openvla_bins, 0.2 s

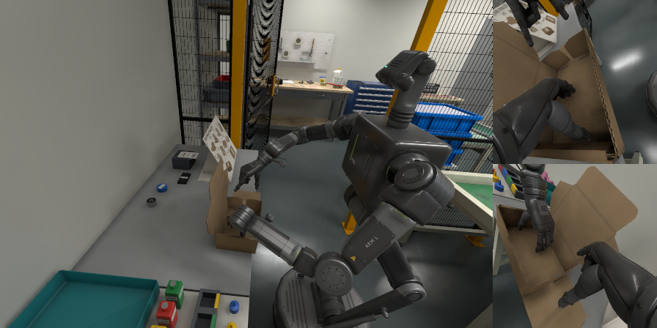R 1 112 1015, -24 89 39, -83 2 -56, 71, tips 15 -12 123, 15 105 124, 7 44 74, -10 40 66, -21 39 60. L -27 293 914, -7 86 50, 16 51 -85, 88, tips 15 6 124, 21 -98 125, 5 -96 124, -12 -99 121, -28 -98 105. Base. Camera 1523, 5 -87 -49

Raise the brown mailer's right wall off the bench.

128 128 128 127 129 129 190 128 128 128 128 128 128 128 128 128 128 128 128 128 128 128 128 128 128 128 128 128 235 129 127 128 128 128 128 127 127 129 128 128 128 128 128 128 128 128 128
